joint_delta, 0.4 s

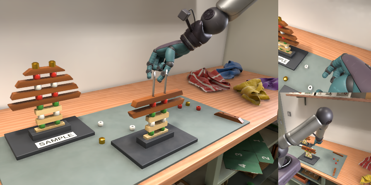R joints 53 54 50 114 -19 -1 -1, 537 36 198, -2 48 -88, 100 5 0, 17, tips 15 24 124, 15 69 125, 6 43 74, -10 40 65, -21 39 59. Torso joints 852. Base. Camera 29 537 394, 71 -62 -33, -64 -77 4

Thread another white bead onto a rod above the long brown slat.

R254569383276489563491499t501500500i500500500m499501499r500500501l500500500 B500500500
